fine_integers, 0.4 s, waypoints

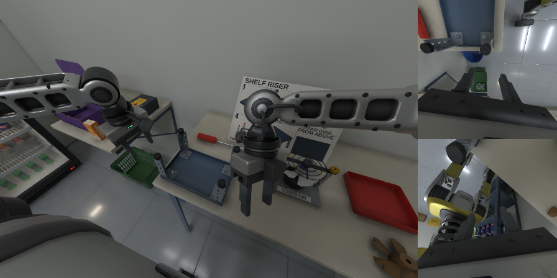R 265 -31 180, -47 -20 -86, 70 -68 -22, 55. L 326 338 168, 11 3 -99, -95 31 -10, 55. Base. Head 20 45. Camera 117 28 500, 67 25 -70, 35 -94 0
26516,-3099,17979,-27514,-12468,8244,5486,32648,33833,16770,-17805,24498,-613,5474,0,0,0,3523,7816

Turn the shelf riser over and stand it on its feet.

32769,-2696,13039,-24463,-14801,2813,5486,33065,33400,12460,-20631,26016,-6308,5474,10,1,0,3496,7815
